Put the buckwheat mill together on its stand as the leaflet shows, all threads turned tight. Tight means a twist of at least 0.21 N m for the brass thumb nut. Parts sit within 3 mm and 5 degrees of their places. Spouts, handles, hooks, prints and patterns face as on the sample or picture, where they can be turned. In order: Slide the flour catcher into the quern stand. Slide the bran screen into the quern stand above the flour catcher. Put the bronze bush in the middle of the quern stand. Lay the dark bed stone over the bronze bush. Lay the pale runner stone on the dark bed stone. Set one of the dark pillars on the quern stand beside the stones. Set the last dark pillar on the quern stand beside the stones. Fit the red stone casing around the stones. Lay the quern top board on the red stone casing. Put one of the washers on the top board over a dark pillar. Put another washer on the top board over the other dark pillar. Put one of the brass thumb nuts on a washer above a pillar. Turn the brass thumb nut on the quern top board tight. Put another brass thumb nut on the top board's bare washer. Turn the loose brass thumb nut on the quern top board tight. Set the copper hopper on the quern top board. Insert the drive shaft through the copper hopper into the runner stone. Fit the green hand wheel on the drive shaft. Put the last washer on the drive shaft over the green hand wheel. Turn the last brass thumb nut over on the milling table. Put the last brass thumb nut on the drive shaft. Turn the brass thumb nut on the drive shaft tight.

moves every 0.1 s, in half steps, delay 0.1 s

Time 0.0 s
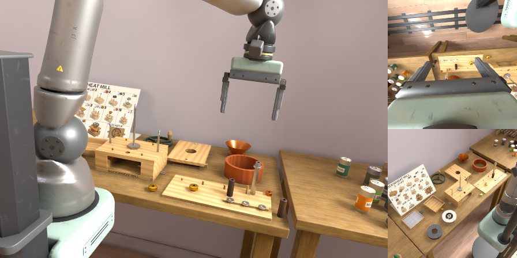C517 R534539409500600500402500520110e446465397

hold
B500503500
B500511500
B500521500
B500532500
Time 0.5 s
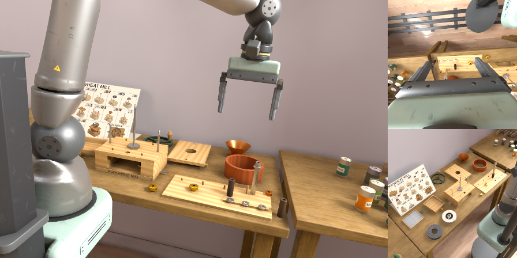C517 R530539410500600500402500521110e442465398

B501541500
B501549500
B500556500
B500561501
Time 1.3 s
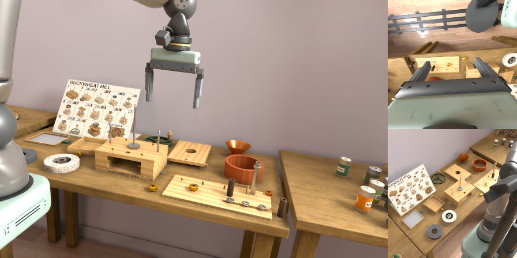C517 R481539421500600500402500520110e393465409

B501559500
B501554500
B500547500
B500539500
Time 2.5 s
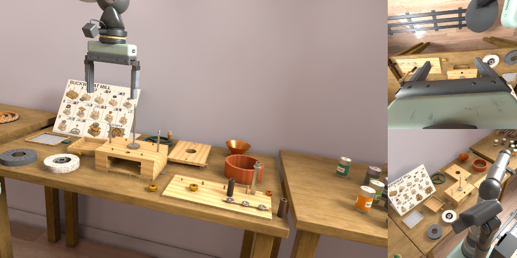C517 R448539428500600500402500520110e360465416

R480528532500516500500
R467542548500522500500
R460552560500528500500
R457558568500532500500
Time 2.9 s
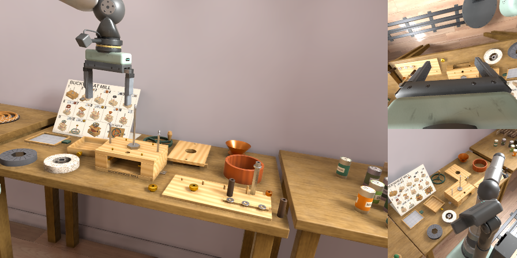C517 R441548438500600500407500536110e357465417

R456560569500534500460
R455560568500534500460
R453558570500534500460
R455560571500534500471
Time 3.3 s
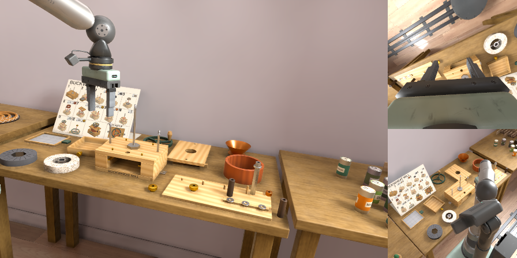C517 R431561454500600499419500559056e357465420

R455560571502534501500
R453560570502534501500
R455560568500534500500
R455560568500534500500
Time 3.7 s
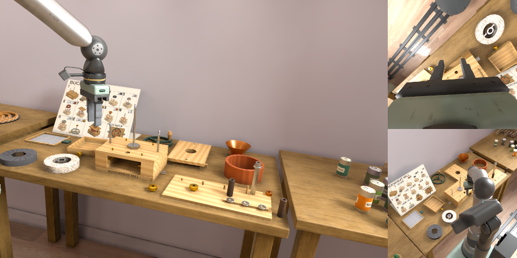C517 R421575469500600499437500578041e361466425

R455560571501534498500
R455560571501534498500
R453560570502534501500
R455560568502536501500
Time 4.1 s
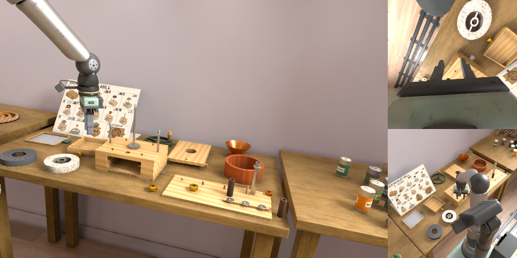C517 R411588485500600500460500592041e367469434

R455560568500536500500
R455560571500534500500
R456560569502534501500
R457556565502532501500
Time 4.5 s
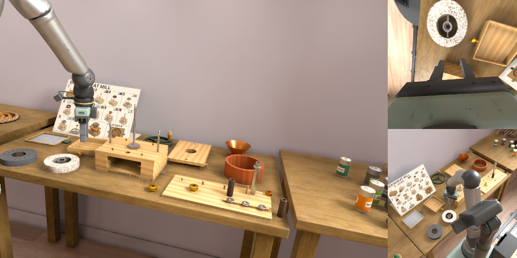C517 R401602500500600499486500599041e371475449

R459552562501530498500
R467544552501526498500
R474534541500520500500e503524540
R482526529500514500500
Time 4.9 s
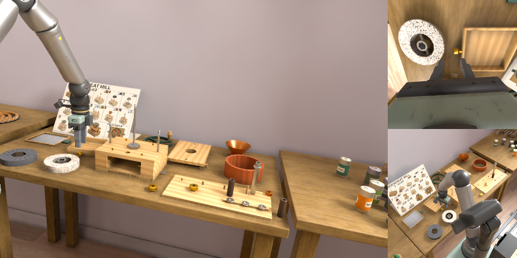C517 R394612512500600499505501600041e371482462

R485520524502510501500
R490510512502506501500
hold
R500500500
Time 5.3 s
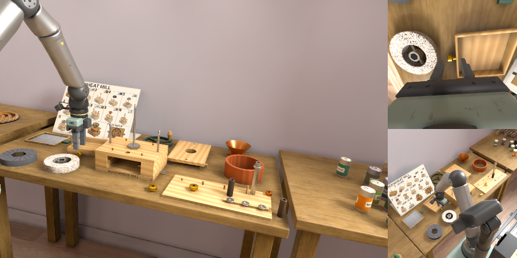C517 R392615515500600500510500599041e371484465

hold
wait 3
R502512501
R503526502
R503532502
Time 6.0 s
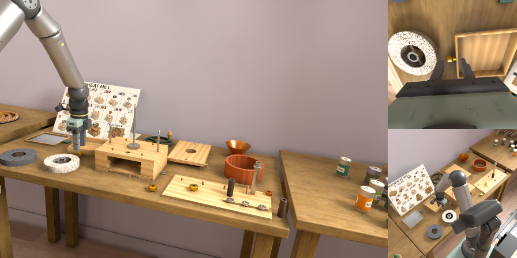C517 R392617516500600500510500599041e372485466

R500532500
R500526500501500498500
R500520500
R500510500
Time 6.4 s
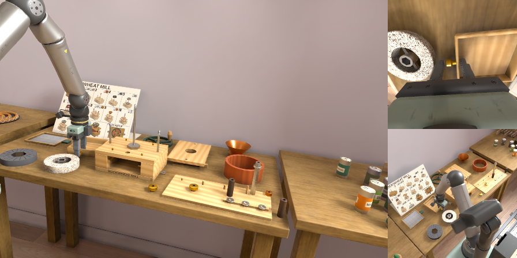C517 R392623516500600500510500599041e373489470

hold
hold
R500500500500500500460
hold
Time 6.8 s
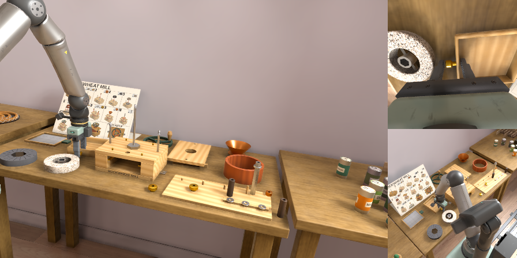C517 R392624515500600500510500599031e374489470

hold
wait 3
R500480500
R500454500
R500426500
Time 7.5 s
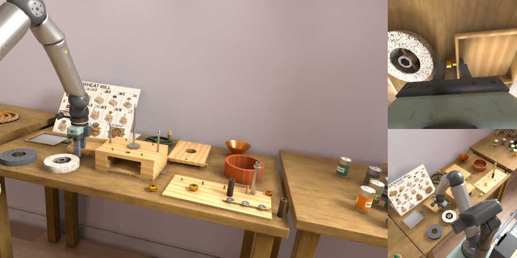C517 R392621515500600500510500599031e372486468

R500408500
R500396500
R501394498
R509396486500502500500
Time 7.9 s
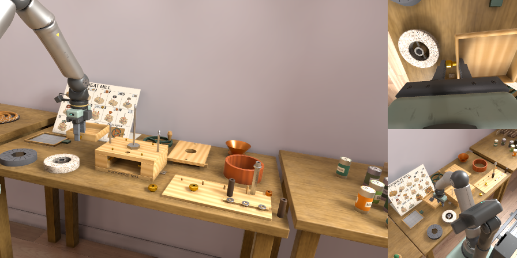C517 R392600515500600500510500599031e366476455

R516402470
R529416450500502500500
R541434431500504500500
R548456419
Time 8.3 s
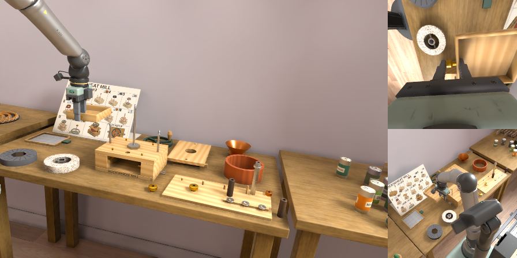C517 R397580507500600500512500599031e360469440

R553468413500504500500
R554476411
R555482409500504500500
R555492409500504500500
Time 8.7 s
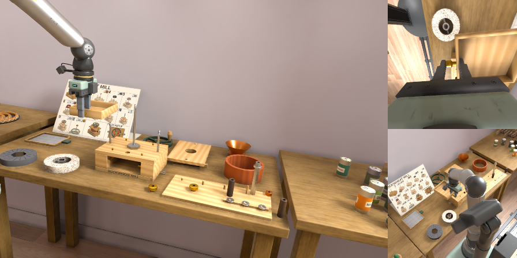C517 R409573487500600500514500599031e357466429

R555502409500504500500
R555514409498504499500
R554522411498504499500
R554528411501504498500
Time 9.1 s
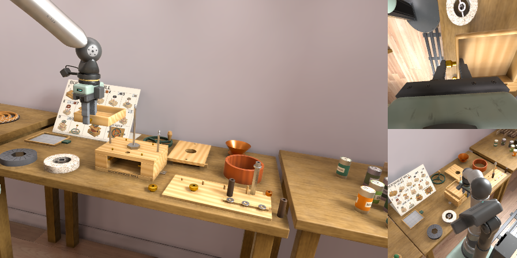C517 R421575467500600500517500598031e359466425

R553534413501504498500
R548546419
R543560428500502500500
R534576443
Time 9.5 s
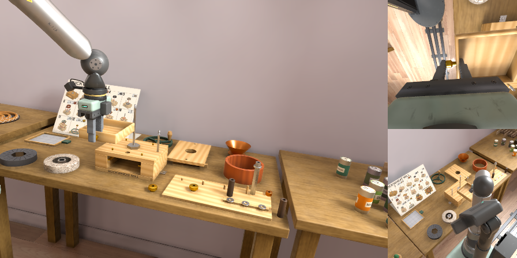C517 R432584448500600500520500598031e367468427

R523590463501502498500e573526515
R512598481e575532516
R504596493e572536522
R500582500500500500500e563536521
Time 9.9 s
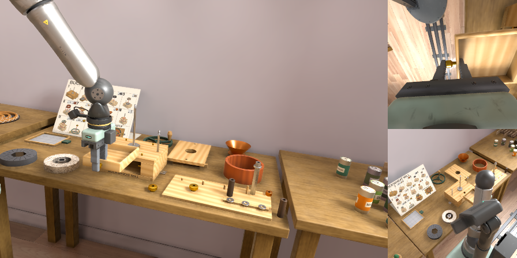C517 R436604441500600500521500598031e384475431

R499566502
R500548500
R499532502
R499514502
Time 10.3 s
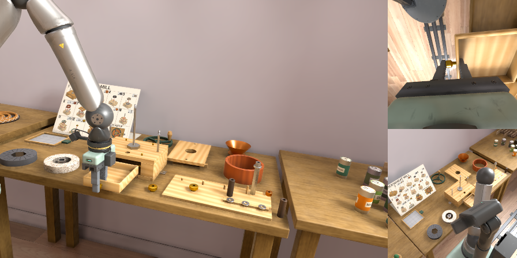C517 R436618441500600500521500598031e393481434

R500502500
hold
hold
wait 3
R501500506503500499500
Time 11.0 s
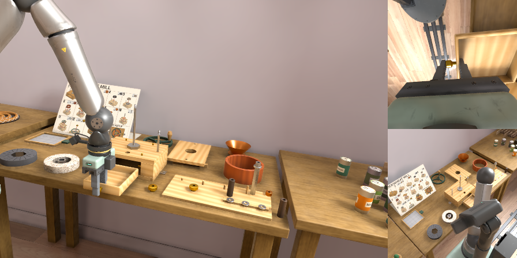C517 R436619441500600500521500598031e393481434

R501500513
R502500515
R503500518
R504500517
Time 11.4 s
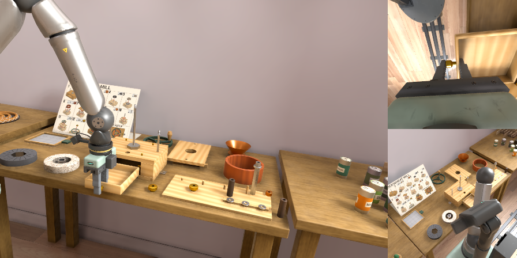C517 R437619444500600501521499598031e393481435

R504498519
R507498533
R511500547
R512500560
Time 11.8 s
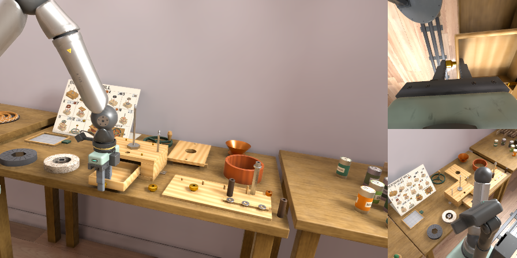C517 R438619451500600501521499598031e394483439

R513498565501500498500
R513500565
R514500563
R511500554
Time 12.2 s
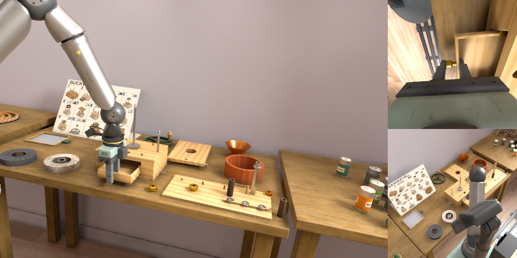C517 R441619465501600500521499598031e393486447

R508498543
R507498530
R505500522
R502500511
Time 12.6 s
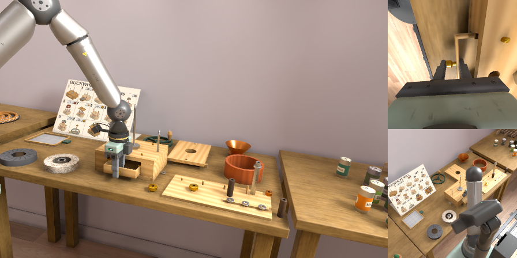C517 R443619473501600500521499598031e393488451

hold
hold
R500500500500500500510
R500500500500500500504
hold
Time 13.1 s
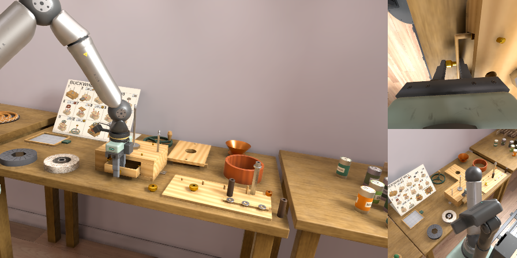C517 R443619473501600500521499598041e393488452

hold
hold
hold
R500482500
R500466500
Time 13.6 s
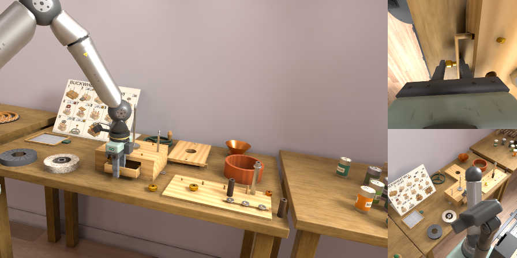C517 R443619473501600501521499598035e392487451

R498460496
R498466492
R495478478
R492490464
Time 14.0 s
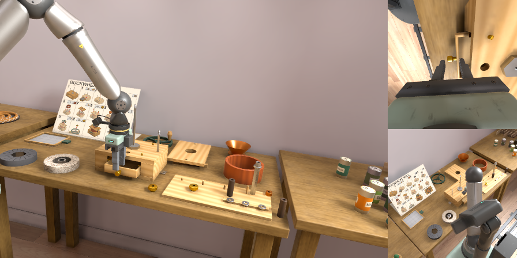C517 R443611472501600501521499598035e388483448

R489500453
R490506451
R494520465
R496532483
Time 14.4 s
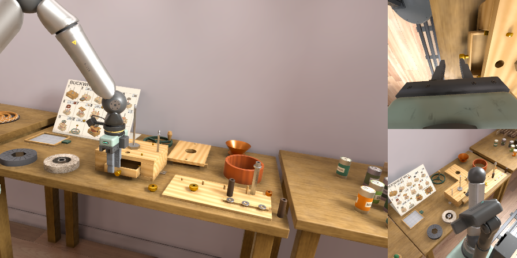C517 R441612462501600501521499598035e389481444

R500536500
R502532508
R504520519
R506506528
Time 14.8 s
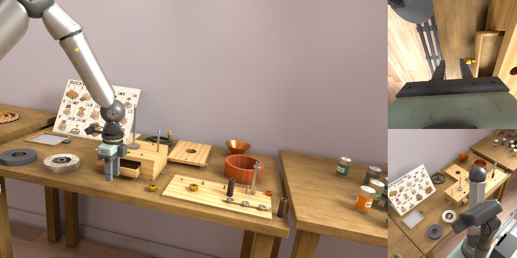C517 R441619462501600501521499598035e393485446

R505500529
R506502528
R505500522
R503500514
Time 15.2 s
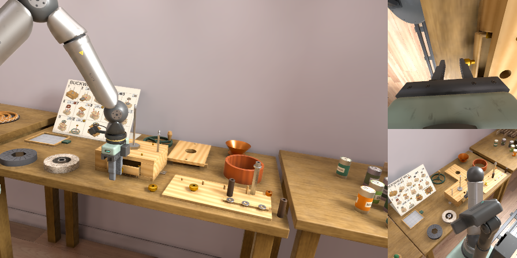C517 R442619468501600500521499598035e393486450

R503500507
R501500503
hold
hold
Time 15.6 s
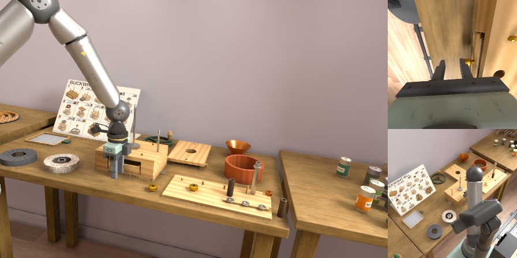C517 R442619470501600501521499598035e393487450

R498488489500498500500
R497470479500492500500
R496440483500482500500
R493420500500472500500
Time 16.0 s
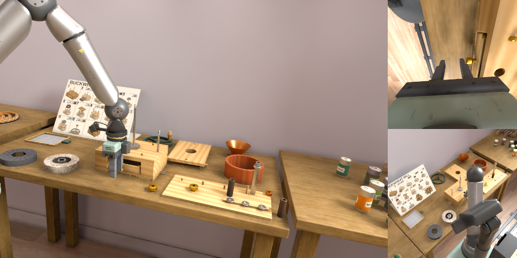C517 R442614467501600501516499599035e389482446

R475422524500464500500
R457438546500460500513
R440462561499460502500
R433482569499462502500
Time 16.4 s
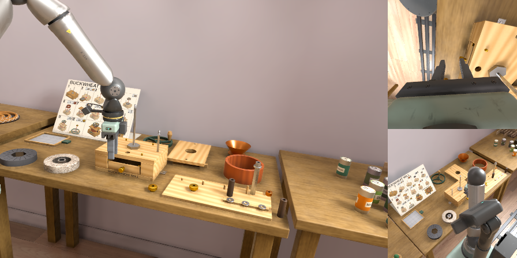C517 R435599474501600501488499599048e378475442

R431494572500464500500
R430498574500466500500
R430496574500468500500e483498515
R431498572500468500500
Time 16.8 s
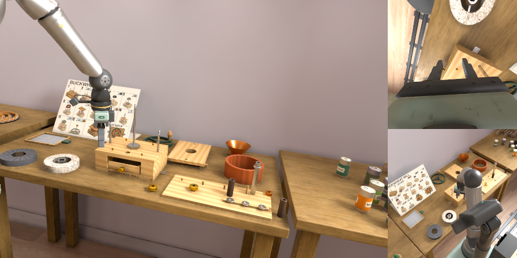C517 R419597490501600501462500592048e373474446

R430502569500466500500
R428506573500466500500
R431512572500466500500
R432520571499466502500
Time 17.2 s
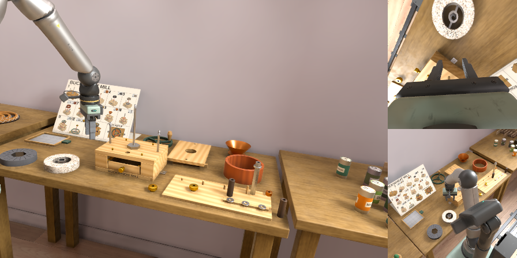C517 R404598506501600501439500579048e369476452

R433528569499466502500
R436532568502466501500
R436536568502466501500
R434538567500468500500
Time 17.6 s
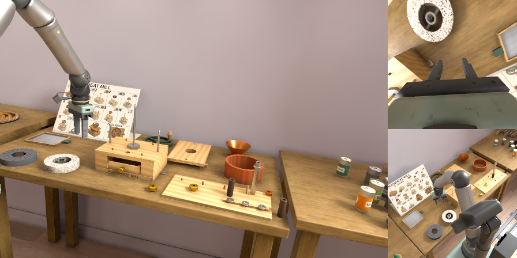C517 R389604522500600500420500561048e368482463

R434538567500468500500
R437538566500468500500
R441536564500468500500
R441534560502470501500
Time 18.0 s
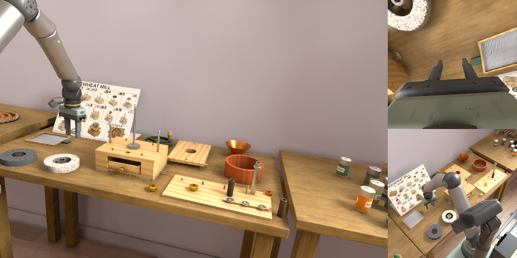C517 R375613537500600499408500539048e366490476

R450528549503474499500
R461522539501480498500
R473516528500486500500
R481512519500490500500
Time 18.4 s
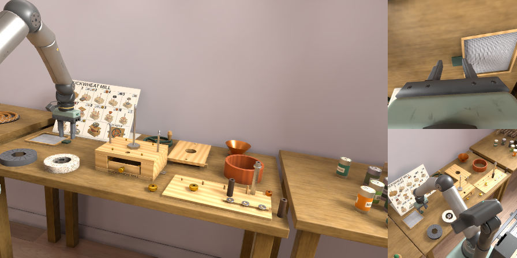C517 R364619547500600500402500522048e363497483

hold
R496502502
hold
hold
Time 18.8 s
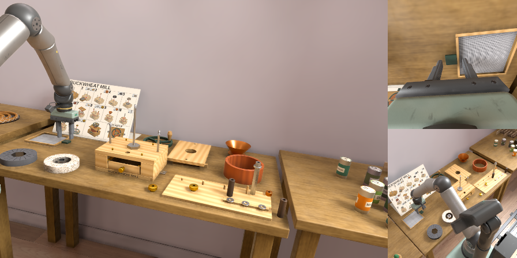C517 R363620549500600500402500519048e362498484

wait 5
R503500499
hold
hold
hold
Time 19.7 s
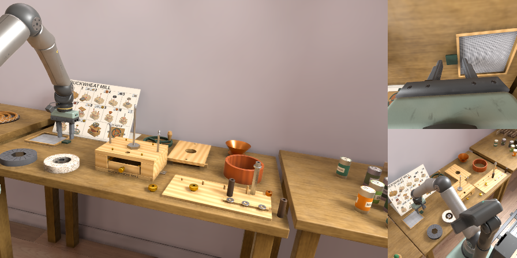C517 R363620549500600500402500519048e362498484

R499512502
R499522502499500502500
R500526500
R500522500
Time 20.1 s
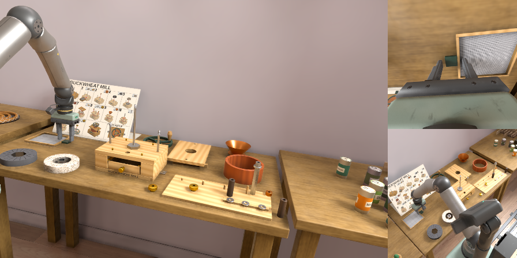C517 R363623549500600499402500519048e363500486

R500512500
hold
hold
R500500500500500500460
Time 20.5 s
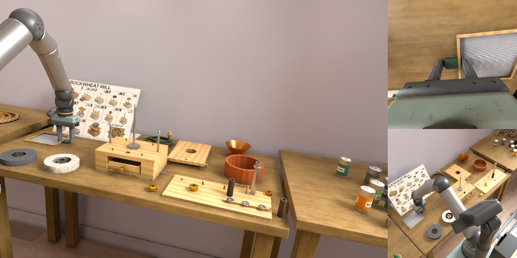C517 R363625549500600499402500519048e363501487

R500500500500500500460
R500500500500500500463
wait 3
R500480500
R500458496
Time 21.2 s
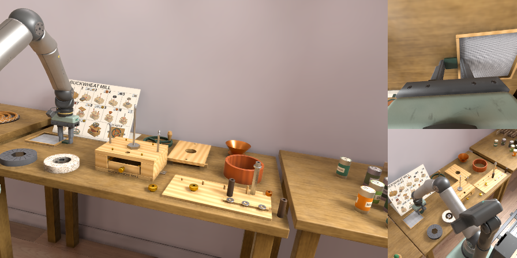C517 R363625549500600499402500519037e363500486

R510450469502510501500
R523454437500524500500
R531462413500532500500
R532474404499534502500
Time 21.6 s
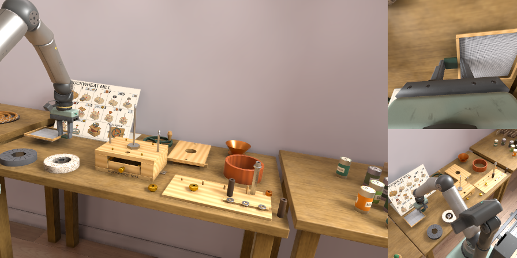C517 R366614539500600500405500530037e363489475

R534480401499534502500
R534480401497536501500e506458435
R534480401498536499500e503460436
R534480401500536500500
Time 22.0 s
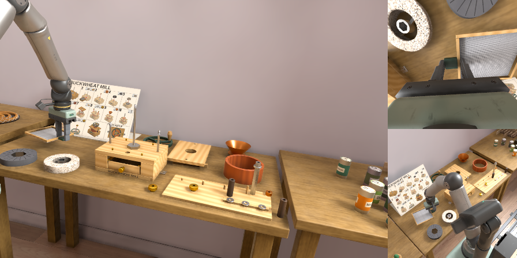C517 R374610517500600500416500555037e363479461

R534480401499536502500
R537482400499536502500
R544482405498536499500
R549480408498536499500
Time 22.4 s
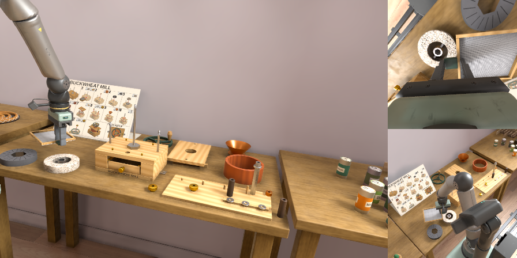C517 R382606495499600500435499576037e362472446

R557480413500536500500
R566480418500536500500
R571480424499536502500
R575480429499536502500
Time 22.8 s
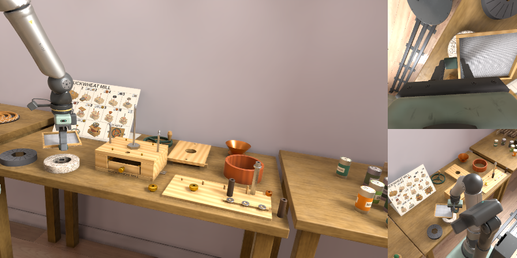C517 R395601476499600500458499591037e362468435

R579480431498536499500
R580480433498536499500
R580480433500536500500
R582482431500536500500
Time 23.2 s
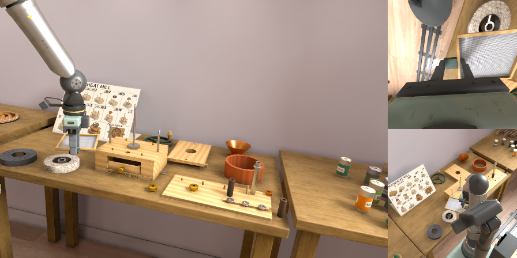C517 R413597461499600500485500599037e365468430

R579486431498534499500
R578494433498534499500
R568522441501530498500
R555550454501524498500
